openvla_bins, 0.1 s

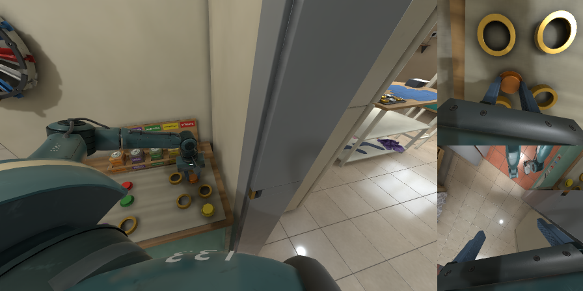R 354 22 131, 0 76 65, -88 -31 37, 110. L -116 143 671, -1 77 64, -97 15 -19, 38. Base. Head 29 40. Camera 1392, 0 -76 -64

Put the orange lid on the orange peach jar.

128 128 128 128 128 128 255 120 119 123 128 129 127 66 128 128 128 128 128
